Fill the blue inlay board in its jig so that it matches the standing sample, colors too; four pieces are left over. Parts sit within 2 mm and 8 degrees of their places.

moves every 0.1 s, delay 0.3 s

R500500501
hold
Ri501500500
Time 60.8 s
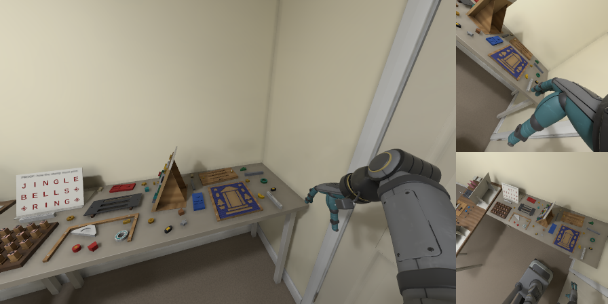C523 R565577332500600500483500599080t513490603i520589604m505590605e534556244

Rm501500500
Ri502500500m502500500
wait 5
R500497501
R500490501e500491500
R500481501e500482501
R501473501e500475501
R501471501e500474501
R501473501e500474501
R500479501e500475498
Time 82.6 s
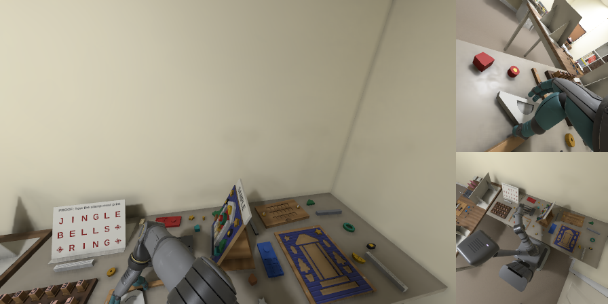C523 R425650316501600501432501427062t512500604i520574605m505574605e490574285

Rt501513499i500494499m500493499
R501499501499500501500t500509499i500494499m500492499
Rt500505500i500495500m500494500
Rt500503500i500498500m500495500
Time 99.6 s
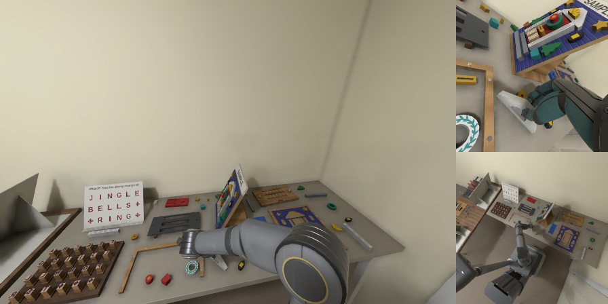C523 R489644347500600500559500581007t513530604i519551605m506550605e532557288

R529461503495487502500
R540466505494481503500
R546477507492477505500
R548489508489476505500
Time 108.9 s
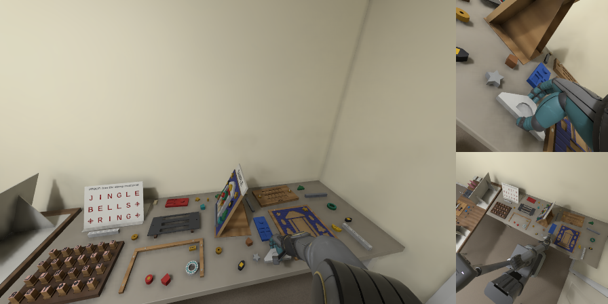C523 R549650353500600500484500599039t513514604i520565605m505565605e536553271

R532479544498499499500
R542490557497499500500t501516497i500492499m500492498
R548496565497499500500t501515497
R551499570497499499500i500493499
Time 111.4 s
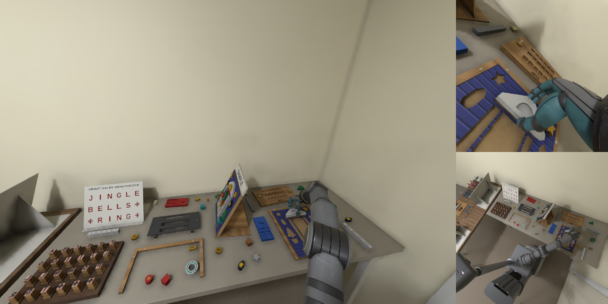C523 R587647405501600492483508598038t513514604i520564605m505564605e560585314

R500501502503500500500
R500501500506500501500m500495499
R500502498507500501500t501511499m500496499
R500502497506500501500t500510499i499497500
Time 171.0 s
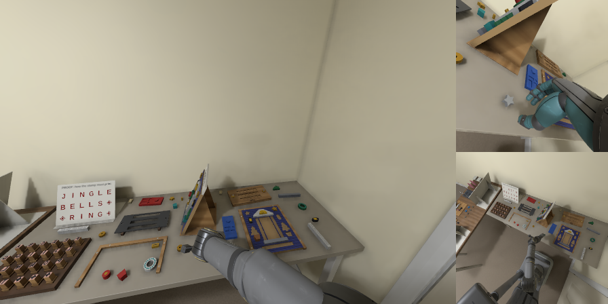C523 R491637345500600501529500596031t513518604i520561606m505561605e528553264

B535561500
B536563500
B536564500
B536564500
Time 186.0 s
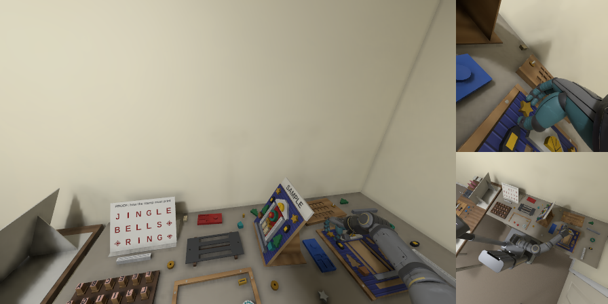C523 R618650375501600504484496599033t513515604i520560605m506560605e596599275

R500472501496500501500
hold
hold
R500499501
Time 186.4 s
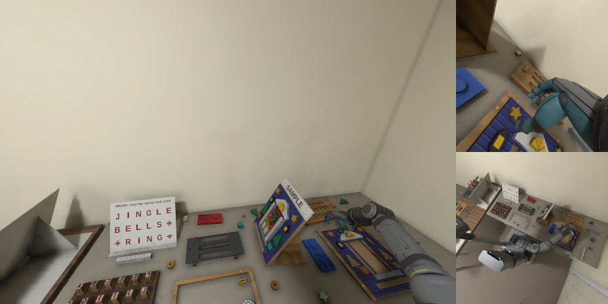C523 R618638375500600501484499599048t513509604i520570605m506570605e594595278

hold
hold
B500499500
B500490500
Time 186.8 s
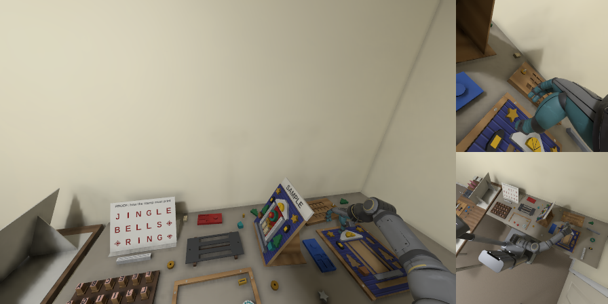C523 R618637375500600500484500599049t513508604i520570605m506570605e594594278

R500500500 B499475500
B498461500
B498456500
B499462500
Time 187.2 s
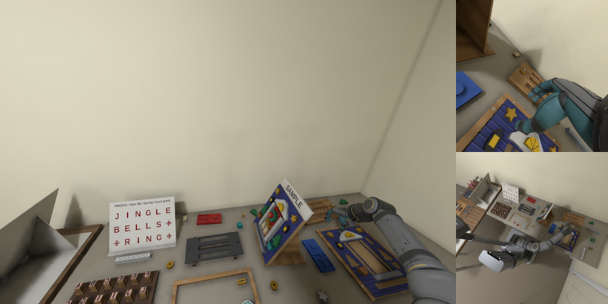C523 R619637375500600500484500599049t513508604i520570605m506570605e595594278

B499476500
hold
hold
hold
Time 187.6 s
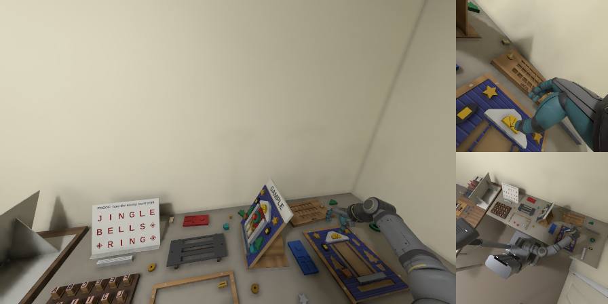C523 R618638375499600500484500599049t513508604i520570605m506570605e592595278

hold
hold
hold
R499486500
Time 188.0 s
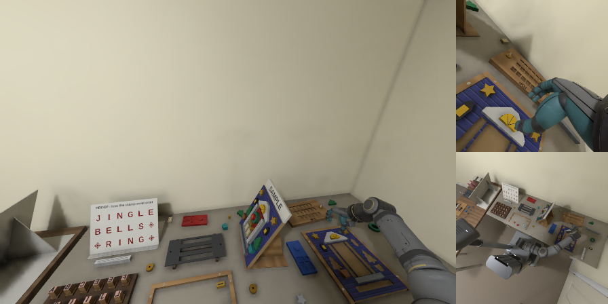C523 R618637375500600500484500599049t513508604i520570605m506570605e594594278

R500474500
R500473501
R499483501
hold
hold
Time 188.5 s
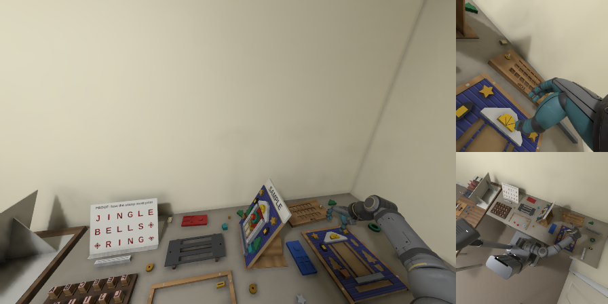C523 R619634375500600500484500599049t513508604i520570605m506570605e593593279

hold
hold
R500499500
R501494499501500499500
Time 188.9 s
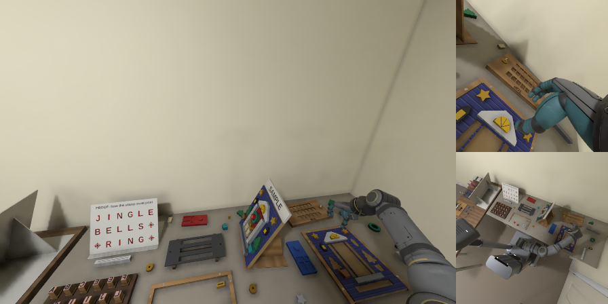C523 R618629375500600500484500599049t513508604i520570605m506570605e592592279

R502484497502499497500
R502472493504499494500
R502460490505498492500
R500450486507497489500e489473480
R497441484507497486500e484468477
R492435481507496483500e478463474
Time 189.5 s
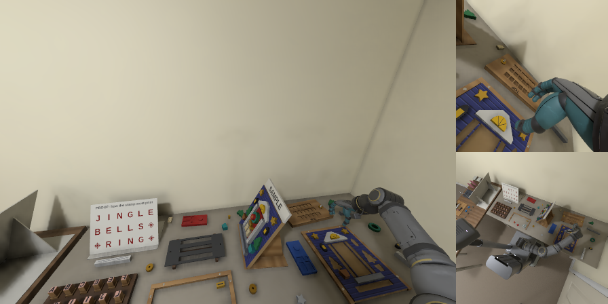C523 R619623374504600503483497599049t513508604i520570605m506570605e591588276

R485433479505495481500e472461474
R478435479503494478500e464459474
R470442481500493476500e457459477
R463452485497492474500e450460482
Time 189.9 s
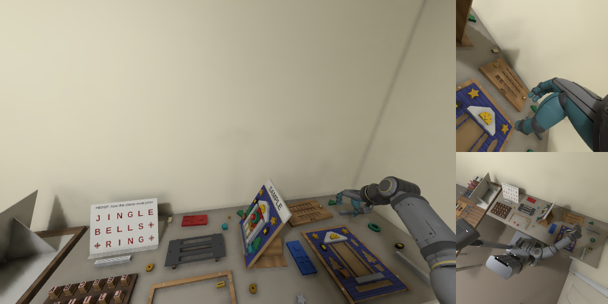C523 R619603368521597512479492597049t513508604i520570605m506570605e584576267

R457465489493492474500e443463489
R454475494491495476500e438467496
R455478499494499483500e438474502
R458477506499503492500e444481507
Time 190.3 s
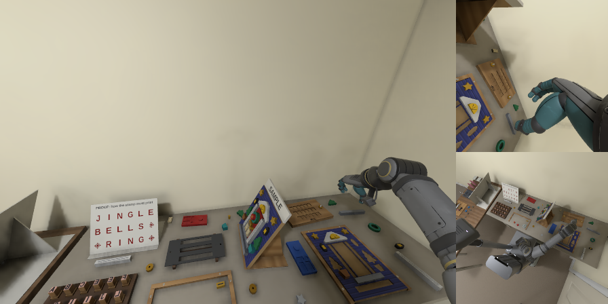C523 R609583362547587516469500595049t513508604i520570605m506570605e568562260

R461478513503505499500e452487513
R463486520504506504500e460491519
R466500526503506507500e466495524
R470515531501506510500e474499529
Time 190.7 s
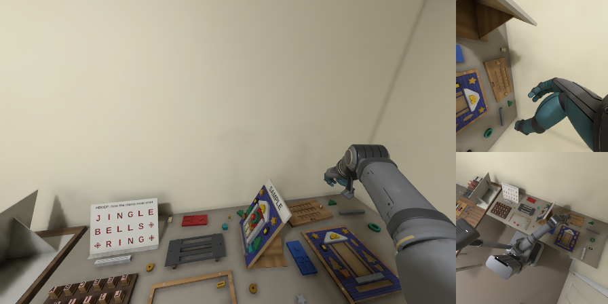C523 R595574361563577512469511595049t513508604i520570605m506570605e548554262

R476527534500506513500e482502534
R482537535499506515500e489504535
R489544533498507517500e497506535
R495548530498507519500e504508534
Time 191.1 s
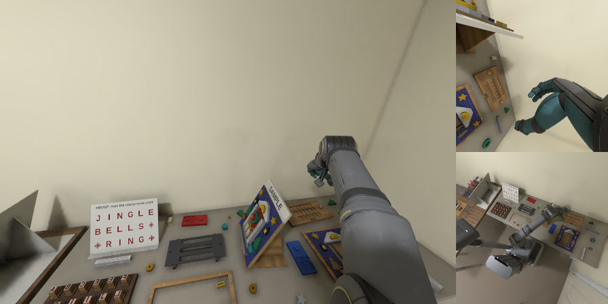C523 R583574370557582510476505597049t513508604i520570605m506570605e538553272

R499548526498508520500e510509531
R502546523499507521500e514510527
R504542519499507520500e517510523
R505538515500507519500e518510519
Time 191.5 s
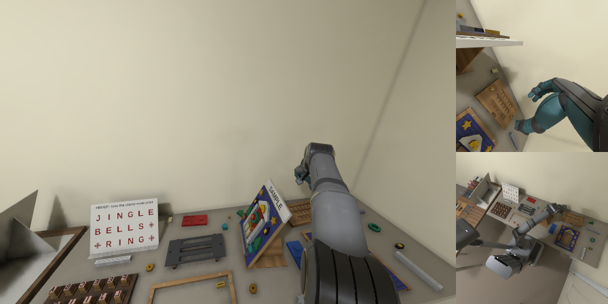C523 R578590381539592503483504598049t513508604i520570605m506570605e538556284

R506531512500507518500e518509515
R505525509501506516500e516507511
R505519507501505513500e514506508
R504514504501504509500
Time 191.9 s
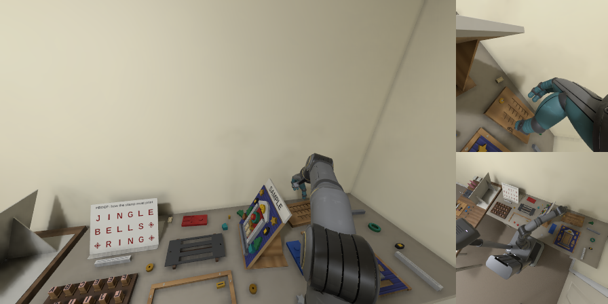C523 R578605387517599500491502600049t513508604i520570605m506570605e544559291

R503508503500503506500
hold
R500501501
hold
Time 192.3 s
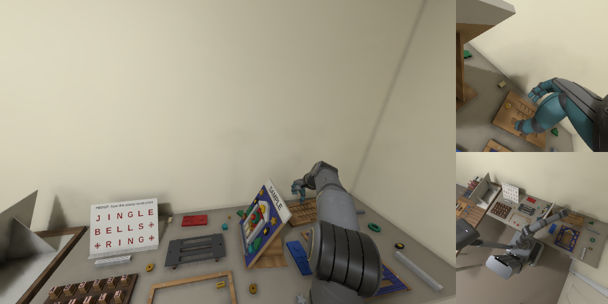C523 R579611389502600500497500600049t513508604i520570605m506570605e548561293

hold
hold
hold
Re507500496
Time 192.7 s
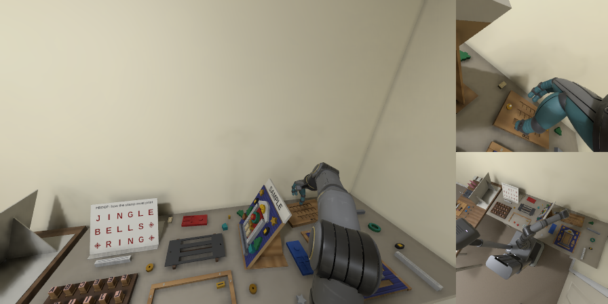C523 R579612390500600500498500600049t513508604i520570605m506570605e548561294

Re512500494
Re515500492
Re515501493
Re515502493
Re515503493
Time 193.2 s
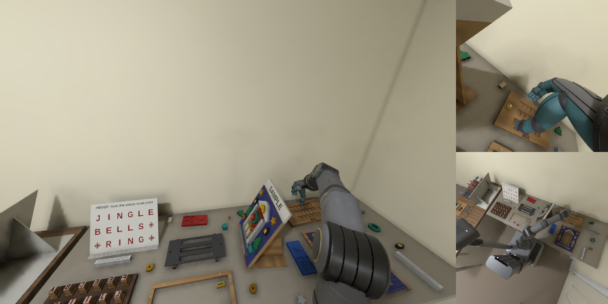C523 R579612390500600500498500600049t513508604i520570605m506570605e551561292

Re514503493
R502498494
R503498486500502500500
R504497477500503500500
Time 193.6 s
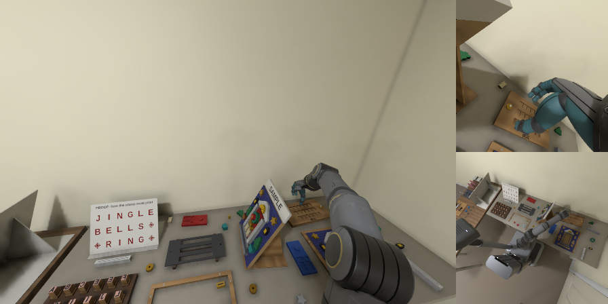C523 R579612389500600500498500600049t513508604i520570605m506570605e556562290

R504496472500504500500
R505496470500503500500
R505496470500503500500
R504496467500504500500
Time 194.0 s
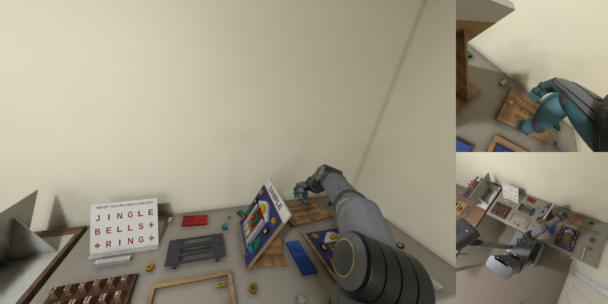C523 R581611383500600500501500600049t513508604i520570605m506570605e554559284

R502496464500505500500
R500496461500505500500
R500497460499505500500
R497498460499505500500
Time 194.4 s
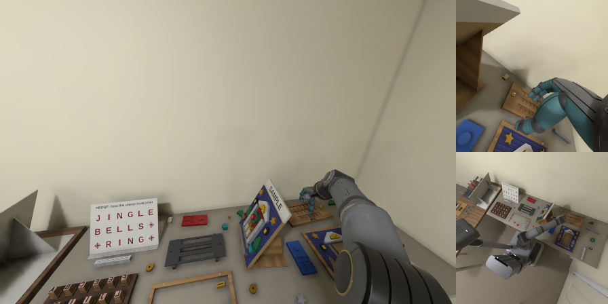C523 R582610372500600501505499600049t513508604i520570605m506570605e547555276

R493498461499505501500
R489499461499505501500
R487499461499505500500e456503484
R478501454499506500500
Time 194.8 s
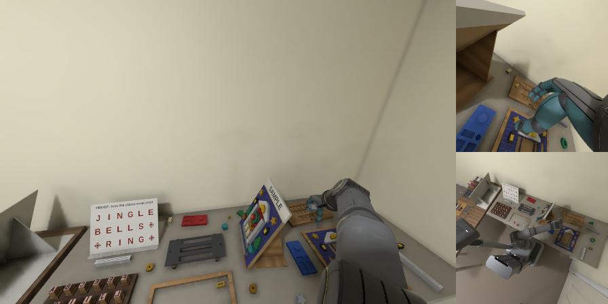C523 R581609358500600501512499599049t513508604i520570605m506570605e534553269

R465503448499507500500
R458504451500507500500
R459504462500506500500
R464504473499505501500e455527478
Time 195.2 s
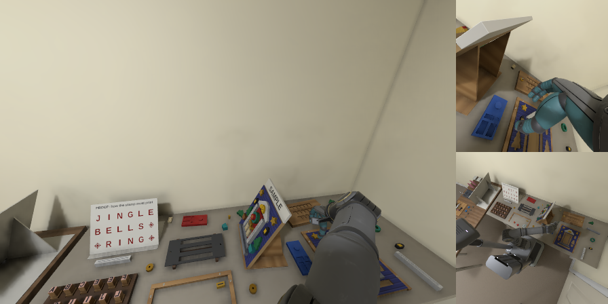C523 R574609342500600501519499598049t513508604i520570605m506570605e516556261

R466504478499505501500
R465504482499505501500
R463504486499504501500
R462504489499504501500e468536485
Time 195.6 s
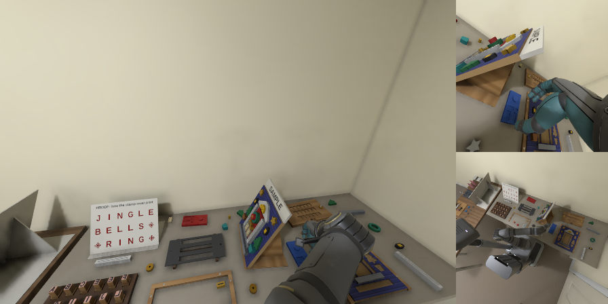C523 R560611330501600501526499597049t513508604i520570605m506570605e498565252

R462504490499504500500e470539486
R461505493499504500500e474539487
R460505497499504500500e481536485
R460505501500504501500e486533485
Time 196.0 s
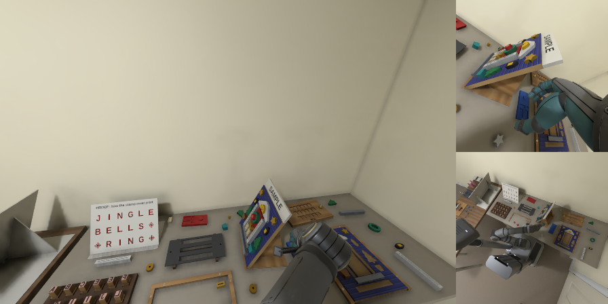C523 R549612326500600501530499595049t513508604i520570605m506570605e489574247

R461505502500504501500e489531487
R463505508500504501500
R466507516500505501500
R468508522500505501500
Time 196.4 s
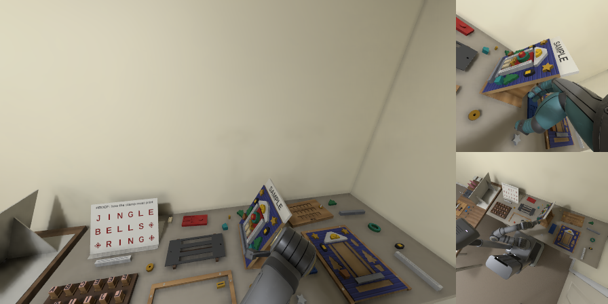C523 R533614324501600501536499593049t513508604i520570605m506570605e480591240

R470508525500504501500e500498502
R473509528500504501500e505487502
R477509531500505501500e506481507
R480509534500505500500e500486516
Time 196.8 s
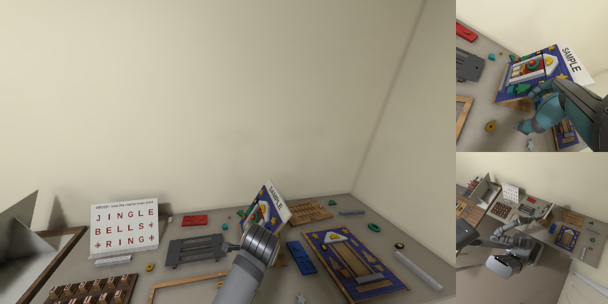C523 R522616331500600500541499591049t513508604i520570605m506570605e478595240

R481509535500505500500e495493524
R483510537501505500500e492497529
R485510538501505501500e492499531
R487510538501505501500e492501532
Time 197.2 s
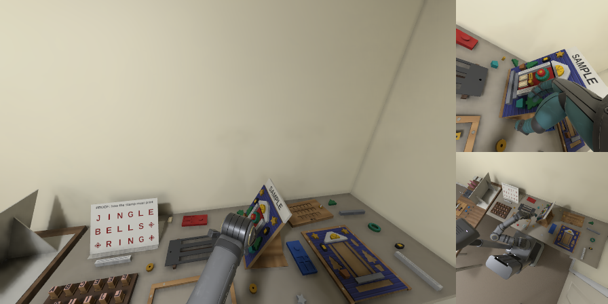C523 R514619340501600500546500589049t513508604i520570605m506570605e479590243

R488510539500506501500
R488512549500507500500
R489515563501509500500e496508560
R493519575501510500500
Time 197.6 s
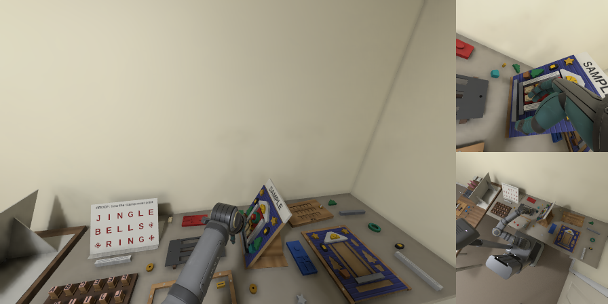C523 R508623354500600500552500585049t513508604i520570605m506570605e476590256

R498521580501511500500e510510577
R509520579501511501500
R520519575501510501500
R526516561501508501500
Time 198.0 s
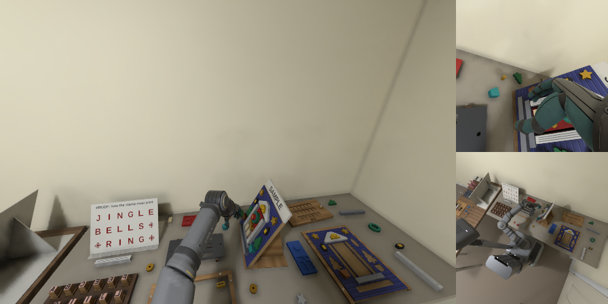C523 R505629377501600499562500578049t513508604i520570605m506570605e476593279

R525513544501506500500e526507544
R522510531502504500500e521504530
R520509526502503500500
R519514524501503500500
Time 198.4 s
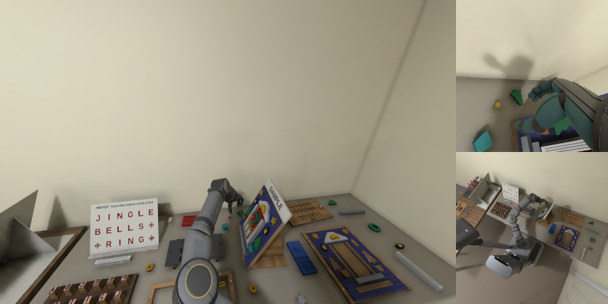C523 R511636399500600499570501571049t513508604i520570605m506570605e485598302

R518518521
R513517515500502500500
hold
hold
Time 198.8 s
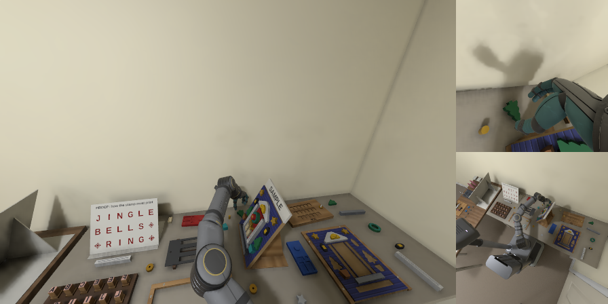C523 R517640408501600500573500568049t513508604i520570605m506570605e492600310

hold
hold
hold
hold
R501499500
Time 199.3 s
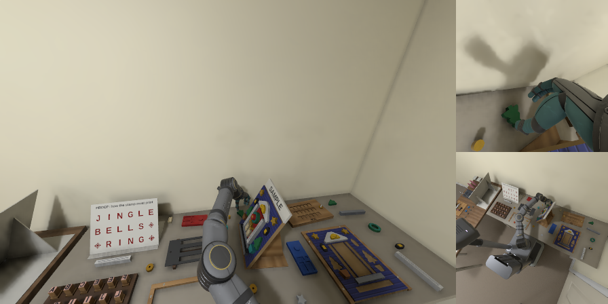C523 R519642410501600500574500568049t513508604i520570605m506570605e493602312

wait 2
R501508499e499498498
R501516499500499501500e499497498
R500523499e498500498
R500523500e498503499
R500520500e499503500
R501515500e500501500
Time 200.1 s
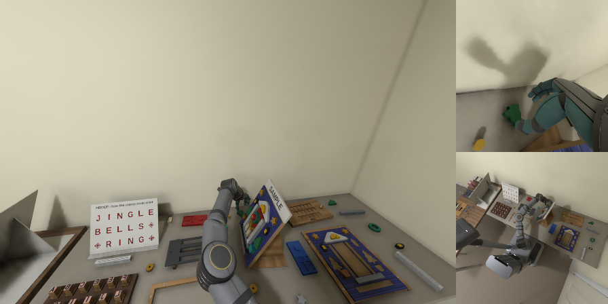C523 R519646410500600500573500568049t513508604i520570605m506570605e493601312

R501509500
hold
hold
Rt500504500i500497500m500498500
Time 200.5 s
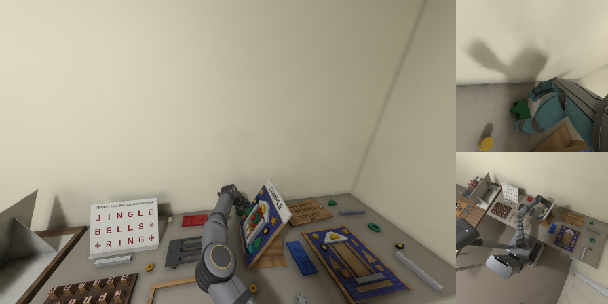C523 R519652410500600500573500568049t513508604i520570605m506570605e493602312

R500500500t500507500i500495500m500495500
hold
Rt500505500i500495500m500495500
Rt500504500i500495500m500495500
R501500500t500504500m500495500
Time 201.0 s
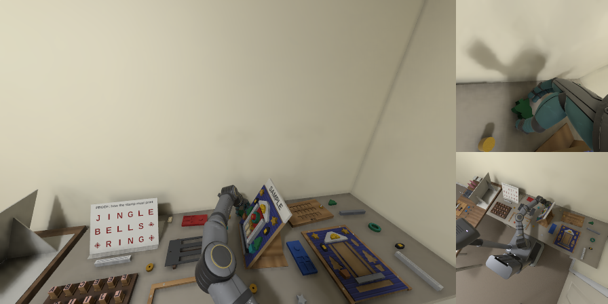C523 R519653410500600500573500568042t513512604i520567605m506567605e493602312

Ri500499500m500499500
Rt500508498i500496499m500497499
Rt501512498i500494499m499495499
Rt500501500i500499500m500499500
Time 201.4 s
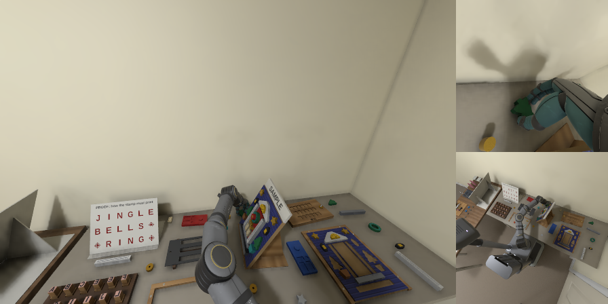C523 R519653410500600500573500568032t513517604i520562605m506561605e493602312

Rt500502500i500498500m500499500
Rt500503499m500499500
Rt500502500m500499500
hold
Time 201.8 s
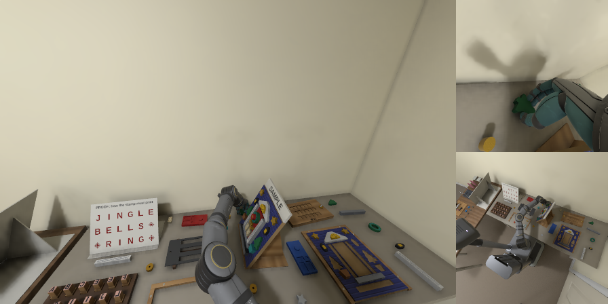C523 R519653410500600500573500568025t513522604i520560605m505559604e493602312

Rt501500500
hold
hold
R498499498500495500500t500500501i500499500
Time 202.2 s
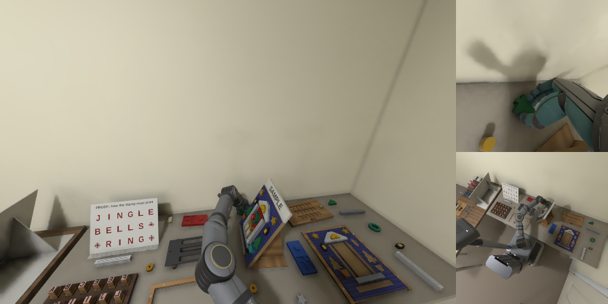C523 R519653410500600500573500568024t513522604i520560605m505558604e493602312

R496499496500489500500
R493499494500485500500m500501501
R493500494500484500500t500501500m500500501
R493499494500483500500
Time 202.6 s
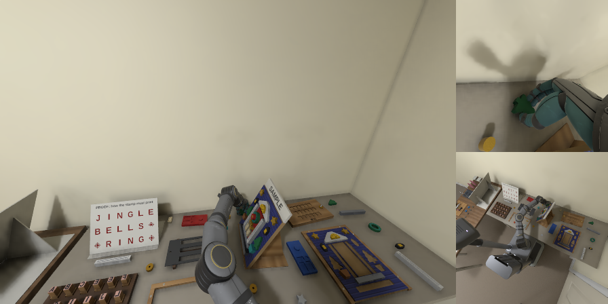C523 R519653410500600500572500569025t513521604i520559605m505558604e493602312

R494500494500484500500
R496500496500489500500
R498500498
hold
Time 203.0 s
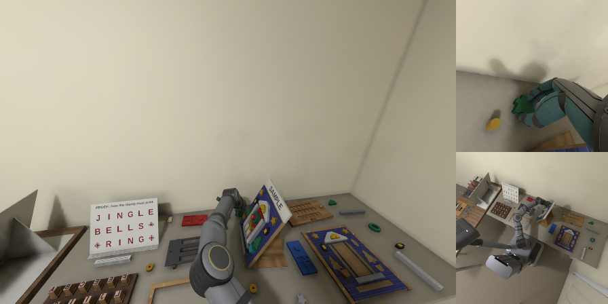C523 R516653408500600500558500581025t513521605i520559605m505558605e491596308

hold
hold
Rt500500499
Rt500501500i500499500
